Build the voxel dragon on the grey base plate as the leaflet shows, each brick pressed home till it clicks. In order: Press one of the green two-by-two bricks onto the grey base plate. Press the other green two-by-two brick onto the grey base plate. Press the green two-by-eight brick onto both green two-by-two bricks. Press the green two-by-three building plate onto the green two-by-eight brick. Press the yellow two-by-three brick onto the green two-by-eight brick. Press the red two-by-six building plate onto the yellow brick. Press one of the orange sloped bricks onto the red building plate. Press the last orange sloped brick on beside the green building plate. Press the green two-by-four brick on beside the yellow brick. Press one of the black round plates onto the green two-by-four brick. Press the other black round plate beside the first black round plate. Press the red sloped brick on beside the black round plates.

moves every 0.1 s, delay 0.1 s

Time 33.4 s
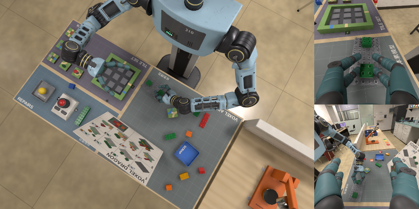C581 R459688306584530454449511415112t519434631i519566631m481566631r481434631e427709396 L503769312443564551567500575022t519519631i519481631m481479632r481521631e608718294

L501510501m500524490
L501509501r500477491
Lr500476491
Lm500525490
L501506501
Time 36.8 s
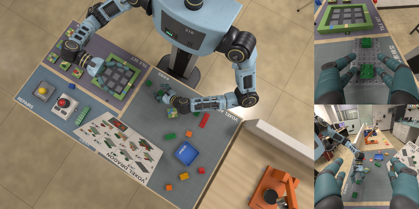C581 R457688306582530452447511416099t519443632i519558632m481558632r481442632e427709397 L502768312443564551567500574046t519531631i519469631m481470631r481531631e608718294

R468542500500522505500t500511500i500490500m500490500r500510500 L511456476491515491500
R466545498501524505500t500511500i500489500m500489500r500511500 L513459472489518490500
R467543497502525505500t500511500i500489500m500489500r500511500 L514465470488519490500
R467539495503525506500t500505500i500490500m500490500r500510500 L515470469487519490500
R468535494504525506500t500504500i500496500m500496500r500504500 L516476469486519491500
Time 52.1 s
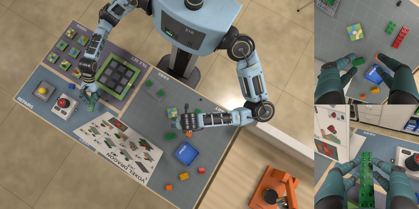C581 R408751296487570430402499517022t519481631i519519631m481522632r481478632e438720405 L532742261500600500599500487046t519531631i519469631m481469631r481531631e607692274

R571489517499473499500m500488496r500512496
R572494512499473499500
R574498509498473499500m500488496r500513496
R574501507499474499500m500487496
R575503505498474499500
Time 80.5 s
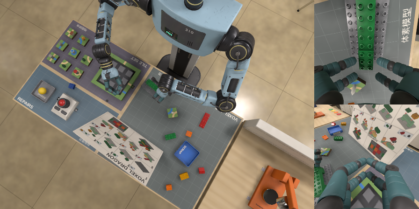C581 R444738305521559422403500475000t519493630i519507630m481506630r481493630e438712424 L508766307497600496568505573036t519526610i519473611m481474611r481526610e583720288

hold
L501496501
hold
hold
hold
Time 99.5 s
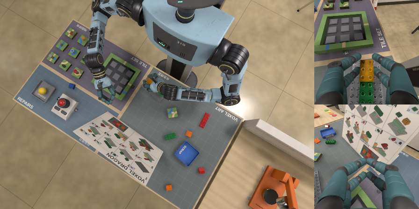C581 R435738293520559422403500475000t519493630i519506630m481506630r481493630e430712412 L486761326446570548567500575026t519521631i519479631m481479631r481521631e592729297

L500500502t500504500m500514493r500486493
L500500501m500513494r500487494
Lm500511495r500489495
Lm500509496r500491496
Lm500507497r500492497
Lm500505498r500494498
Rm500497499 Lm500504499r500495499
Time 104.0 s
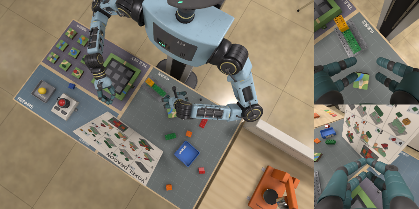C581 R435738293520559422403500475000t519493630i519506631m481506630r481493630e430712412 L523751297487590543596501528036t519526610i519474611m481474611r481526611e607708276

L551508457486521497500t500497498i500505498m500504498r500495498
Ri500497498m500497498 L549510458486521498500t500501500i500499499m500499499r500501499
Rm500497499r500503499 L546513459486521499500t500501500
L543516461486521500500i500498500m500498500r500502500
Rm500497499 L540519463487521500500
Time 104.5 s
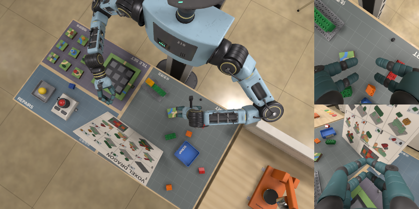C581 R435738293520559422403500475000t519493630i519506630m481506630r481493630e430712412 L543755279499596527600501499033t519525609i519476609m481475609r481524609e618693275

L537522464487522501500
L535525466488522502500
L532528468488522503500
L530530471489521503500
L525531475491518503500
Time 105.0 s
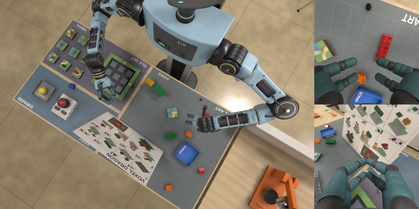C581 R435738293520559422403500475000t519493630i519507630m481506630r481493630e430712412 L557764264502599510595501470034t519525609i519475609m481475609r481525609e625681277

L519531481493515503500
L512525487495510502500
L507516494
Rr500504499
hold
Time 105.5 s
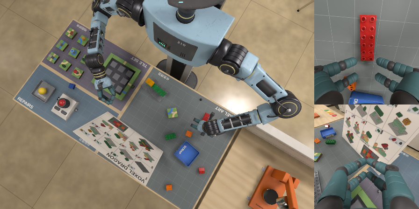C581 R435738293520559422403500475000t519493630i519507630m481506630r481493630e430712412 L565775256500600501587501452034t519525609i519475609m481475609r481525609e626680278

hold
hold
hold
hold
L499499501
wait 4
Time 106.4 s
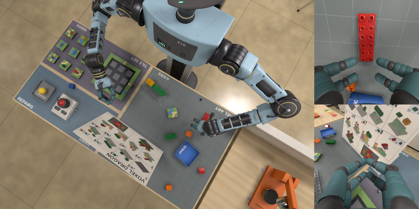C581 R435738293520559422403500475000t519493630i519507630m481506630r481493631e430712412 L565776256500600500587500451034t519525609i519475609m481475609r481525609e626680278

Rr500503498 L499504501
L499508502499500500500
L499511502
L500511502
L500510502
L500507501
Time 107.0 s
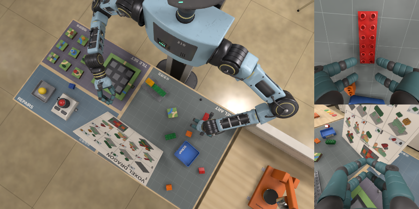C581 R435738293520559422403500475000t519493630i519507630m481506630r481493630e430712412 L564778256500600500587500451034t519525609i519475609m481475609r481525609e625683278

hold
hold
Ri500496499
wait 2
Lt500495500i500505500m500505500r500495500
hold
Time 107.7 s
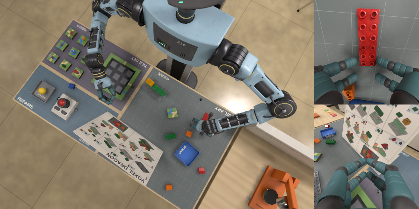C581 R435738293520559422403500475000t519493630i519506631m481506630r481493630e430712412 L564780256500600500587500451034t519525609i519475609m481475609r481525609e625684278

hold
Lt500495500i500505500m500505500r500495500
Lt500495500i500505500m500505500r500495500
Lt500495500i500505500m500505500r500495500
Lt500501500i500500499m500505500r500495500
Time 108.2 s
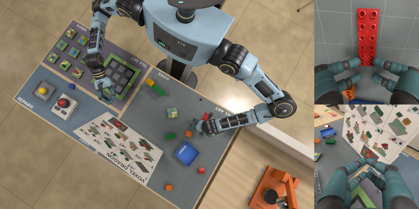C581 R435738293520559422403500475000t519493630i519506631m481506630r481493630e430712412 L564780256500600500587500451020t519518610i519482609m481482609r481518609e625684278

Lt500501499i500499499m500505500r500495500
Lm500505500r500495500
Lm500505500r500495500
Lm500505500r500495500
L501500501m500505500r500495500
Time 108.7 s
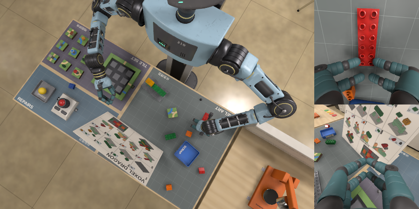C581 R435738293520559422403500475000t519493630i519506631m481506630r481493630e430712412 L564780256500600500587500451021t519519609i519481609m481489609r481511609e625684278

Lm500505500r500495500
Ri500497498 Li500501500m500501499r500499499
Lt500497498i500504498m500503497r500497497
Lt500495497i500508496m500505495r500495495
Lt500494497i500509496m500507495r500493495
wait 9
L497492503
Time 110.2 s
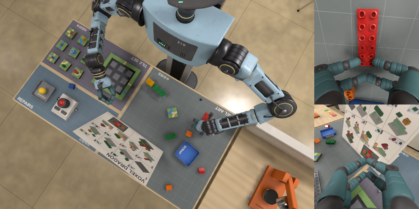C581 R435738293520559422403500475000t519493630i519507630m481506630r481493630e430712412 L564780256500600500587500451020t519518608i519482609m481494607r481506607e625684278

L492483506500499500500
L481472513501499500500
L471465521501498499500
L459462529502498499500
L451463535502498499500
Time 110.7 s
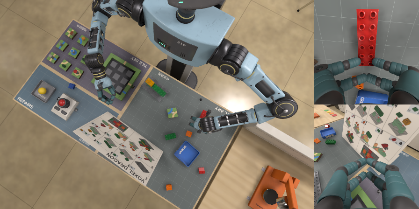C581 R435738293520559422403500475000t519493630i519507630m481506630r481493630e430712412 L558772261500600500588500453020t519518608i519481609m481494607r481506607e625683278

L445466538502498499500
L442470540
L440475541i500509494
L439480542501500500500
L438486543501501500500
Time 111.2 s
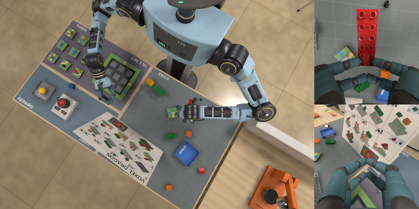C581 R435738293520559422403500475000t519493630i519507630m481506630r481493630e430712412 L536760276502600502589500455020t519518608i519481609m481494607r481506607e614700275

L437490543501503500500
L436495543500505500500e424531494
Ri500496499 L436498544500507501500e422514488
L436502543499509501500e422501485
L438506542499511502500e425499493
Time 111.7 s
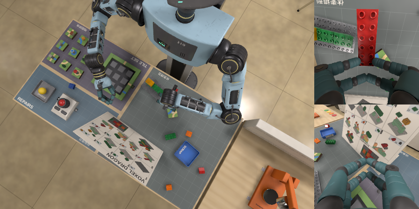C581 R435738293520559422403500475000t519493630i519507630m481506630r481493630e430712412 L511757293502600503587499450020t519518608i519481609m481494607r481506607e585717274

L442512540498513502500
L448517536499514502500
L461522528499512502500
L474523519500509502500
L487518510500505502500
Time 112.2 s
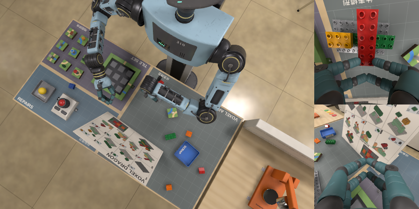C581 R435738293520559422403500475000t519493630i519506631m481506630r481493630e430712412 L489763307502600500577498436020t519518608i519481609m481494607r481506607e559718275

hold
hold
hold
hold
hold
hold
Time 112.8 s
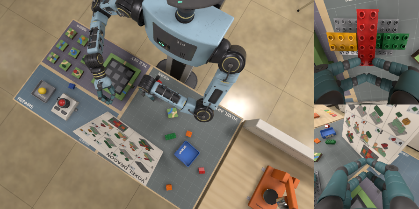C581 R435738293520559422403500475000t519493630i519506631m481506630r481493630e430712412 L487766308500600500575500434020t519518608i519481609m481494607r481506607e556719277

hold
L503500500
hold
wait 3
L501502500t500495498i500510493
L500505500
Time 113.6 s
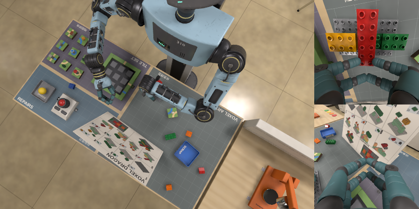C581 R435738293520559422403500475000t519493630i519506631m481506630r481493630e430712412 L487766308500600500575500434020t519518608i519481609m481494607r481506607e557719276

L500505501500499500500
Ri500497498
L501502501
hold
Ri500497499 L501501500
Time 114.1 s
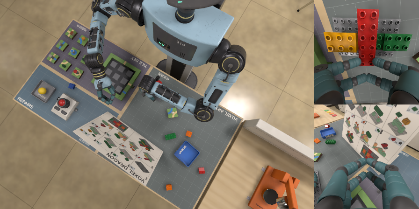C581 R435738293520559422403500475000t519493630i519506630m481506630r481493630e430712412 L487768308500600500576500435020t519518609i519482608m481494607r481506607e556719277

hold
hold
Rm500496499 L500499501
L500498501499500500500
Rr500504499 Lt500494496i500508495
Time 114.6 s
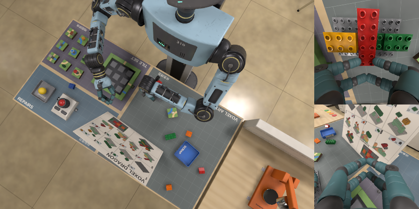C581 R435738293520559422403500475000t519493630i519507630m481506630r481493630e430712412 L487768308500600500576500435020t519518609i519482608m481494607r481506607e556719277

L500499501
hold
L501501501
hold
hold
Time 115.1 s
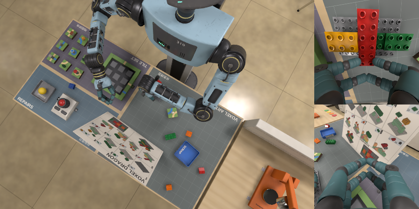C581 R435738293520559422403500475000t519493630i519507630m481506631r481493631e430712412 L487768309501600499576499435020t519518609i519482608m481494607r481506607e556719277

hold
Lt500496497i500506496m500504497r500496497
Lt500499499i500502499m500501499r500499499
Ri500496498 Lt500501500i500499500m500499500r500501500
Lt500504500i500497500m500497500r500503500
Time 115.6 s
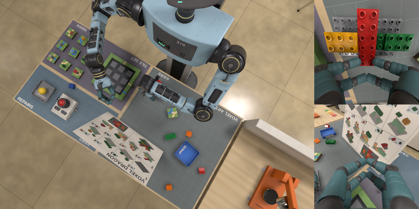C581 R435738293520559422403500475000t519493630i519507630m481506631r481493631e430712412 L487768309501600499576499435020t519518609i519482608m481494608r481506608e556719277

Lt500506500i500494500m500495500r500505500
Ri500496499 Lt500507502i500492502m500483501r500517501
Rr500503498 Lt500504501i500495501m500484502r500516502
hold
Lm500493500r500507500
